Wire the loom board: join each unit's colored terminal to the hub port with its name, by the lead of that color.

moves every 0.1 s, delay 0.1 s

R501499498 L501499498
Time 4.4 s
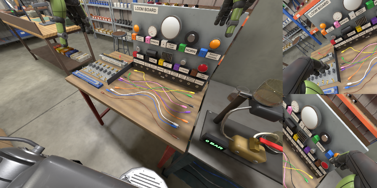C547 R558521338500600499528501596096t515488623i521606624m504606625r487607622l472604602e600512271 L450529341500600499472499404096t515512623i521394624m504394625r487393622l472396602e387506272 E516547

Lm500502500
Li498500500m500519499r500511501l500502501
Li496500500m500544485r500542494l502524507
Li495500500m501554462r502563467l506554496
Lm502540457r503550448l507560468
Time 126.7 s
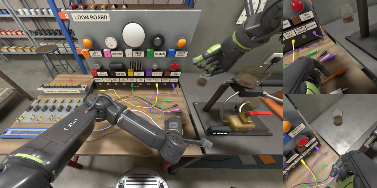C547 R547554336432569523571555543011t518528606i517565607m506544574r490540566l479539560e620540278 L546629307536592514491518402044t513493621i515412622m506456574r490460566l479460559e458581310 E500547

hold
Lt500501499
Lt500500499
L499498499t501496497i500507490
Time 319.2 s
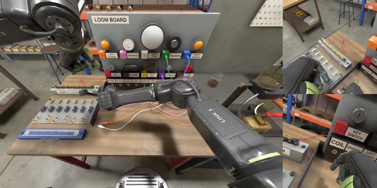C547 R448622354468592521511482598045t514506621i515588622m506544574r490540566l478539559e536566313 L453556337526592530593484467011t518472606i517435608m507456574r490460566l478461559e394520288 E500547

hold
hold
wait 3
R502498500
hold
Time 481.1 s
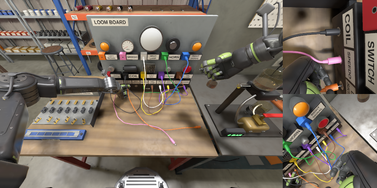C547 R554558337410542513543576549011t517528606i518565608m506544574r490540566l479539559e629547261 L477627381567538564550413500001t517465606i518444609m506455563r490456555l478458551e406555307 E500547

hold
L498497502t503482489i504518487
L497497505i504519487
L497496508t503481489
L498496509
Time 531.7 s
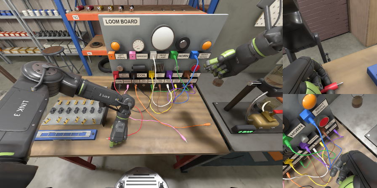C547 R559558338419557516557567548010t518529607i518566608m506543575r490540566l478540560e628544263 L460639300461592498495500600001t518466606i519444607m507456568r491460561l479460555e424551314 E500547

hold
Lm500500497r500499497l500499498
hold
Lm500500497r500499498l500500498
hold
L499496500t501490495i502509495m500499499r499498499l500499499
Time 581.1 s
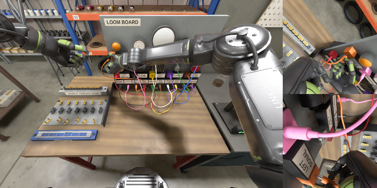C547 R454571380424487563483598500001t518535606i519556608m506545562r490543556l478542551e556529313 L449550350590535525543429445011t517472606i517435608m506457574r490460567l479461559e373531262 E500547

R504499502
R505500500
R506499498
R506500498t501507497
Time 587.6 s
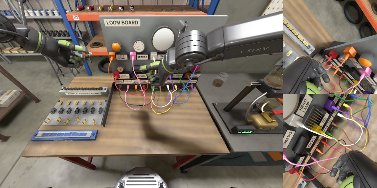C547 R507566342418545535556575536011t517528607i517565608m506544575r490540566l479539559e597506284 L449550350590535525543429445011t517472606i517435608m506457574r490460567l479461559e373531262 E500547

R551492496503496490500e535511472
R552492497503496491500e535515472
R553492497503496492500e537525475
R552492497503497492500e534528476
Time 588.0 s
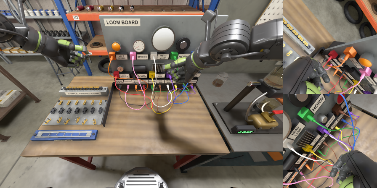C547 R529563341422554532562565543011t517528607i517565608m506544575r490540566l479539559e613513272 L449550350590535525543429445011t517472606i517435608m506457574r490460567l479461559e373531262 E500547

R550493498502498492500e528527475
R547493499502498493500e524529477
R542494499502498495500
R537494500
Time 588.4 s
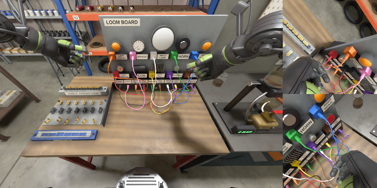C547 R549560340426560530566558548011t517528607i517565608m506544575r490540566l479539559e624525262 L449550350590535525543429445011t517472606i517435608m506457574r490460567l479461559e372531262 E500547

R530495499
R522496499
R513497499
R505498499
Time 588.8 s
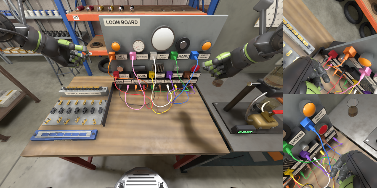C547 R559559340426560530566557548011t517528607i517565608m506544575r490540566l479539559e627531257 L449550350590535525543429445011t517472606i517435608m506457574r490460567l479461559e372531262 E500547

hold
hold
R500499499
hold
L503504496
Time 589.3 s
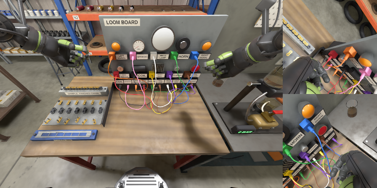C547 R560559340426560530567557548011t517528607i517565608m506544575r490540566l479539559e628531257 L449550350590535525543429445011t517472606i517435608m506457574r490460567l479461559e372531262 E500547

L506511494
L509520492500499500500
L512526490499498500500
L516534489498496499500
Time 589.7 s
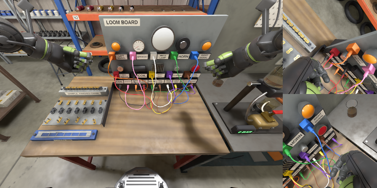C547 R560559340426560530567557548011t517528607i517565608m506544575r490540566l479539559e628531257 L453558347590536526544429446011t517472606i517435608m506457574r490460567l479461559e372533262 E500547

L519539489497494498500e502501506
L522542491496493498500
L524543493496492498500
L525544496496492498500
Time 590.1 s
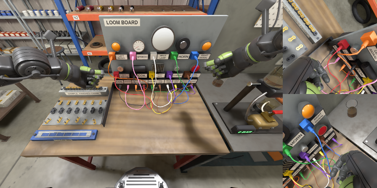C547 R560559341426560530567557548011t517528607i517565608m506544575r490540566l479539559e628531257 L462576344588535533547425454011t517472606i517435608m506457574r490460567l479461559e374533268 E500547

L525543500496491498500
L525542504495490498500
L525541506495490498500
L526540510495489498500e529514542
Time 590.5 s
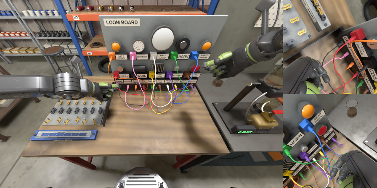C547 R560559340426560530567557548011t517528607i517565608m506544575r490540566l479539559e628531257 L473595346584535542550421466011t517472606i517435608m506457574r490460567l479461559e382536284 E500547

L527538515495488497500e533517542
L527535520495488497500
L526532525494488497500
L526529529494487497500
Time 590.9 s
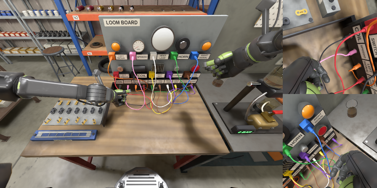C547 R560559340426560530567557548011t517528607i517565608m506544575r490540566l479539559e627531256 L484612354577536553552417481011t517472606i517435608m506457574r490460567l479461559e397545300 E500547

L526525532494487497500
L524520532494488498500e540513523
L520515531495489498500e538509518
L517510529497492498500e532507513
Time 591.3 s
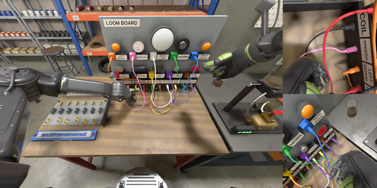C547 R560560340426560531567557548011t517528607i517565608m506544575r490540566l479539559e627531256 L495622369568538563551414497011t517472606i517435608m506457574r490460567l479461559e414552310 E500547

Re499500501 L514508524498496499500
L510501519
L507501514
L507507507
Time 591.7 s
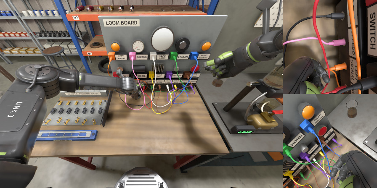C547 R560560340426560530567557548011t517528607i517565608m506544575r490540566l479539559e627531256 L500625379566538565550413501011t517472606i517435608m506457574r490460567l479461559e423553313 E500547

L509504502
L510504499
L509504499
L506503499
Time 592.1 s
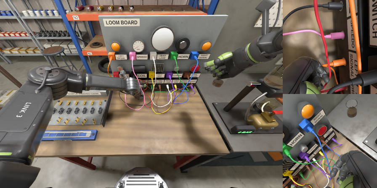C547 R560559340426560530567557548011t517528607i517565608m506544575r490540566l479539559e627531256 L504627379566538565550414500011t517472606i517435608m506457574r490460567l479461559e427555314 E500547

hold
Li500500499
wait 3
Li500499501
L498499499
hold
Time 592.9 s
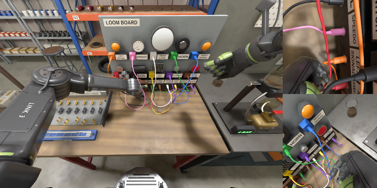C547 R560559340426560530567557548011t517528607i517565608m506544575r490540566l479539559e627531256 L505627379566538565550414500011t517472606i518434607m506457574r490460567l479461559e427556315 E500547

hold
hold
Lt500495500i500505500
L500498499
Li500505500
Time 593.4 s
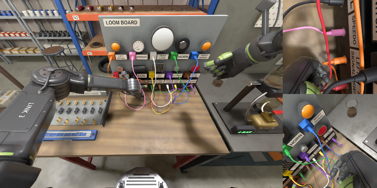C547 R560559340426560530567557548011t517528607i517565608m506544575r490540566l479539559e627531256 L504627379566538565550414500006t518468606i518438608m506457574r490460567l479461559e427556315 E500547

Lt500498500i501505500
Li501505500
Lt500498500
Lt500497500i500502500
